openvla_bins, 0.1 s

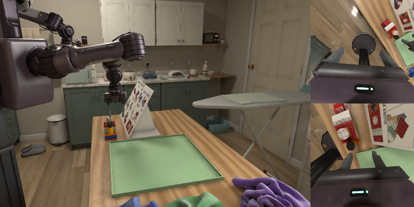R -206 59 1119, 1 96 27, 100 -3 6, 59. L -487 -194 1200, 1 96 26, 87 12 -48, 110. Base. Camera 497, -1 -96 -27

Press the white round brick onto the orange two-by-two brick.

142 132 116 128 128 128 186 128 128 128 128 128 128 255 128 128 128
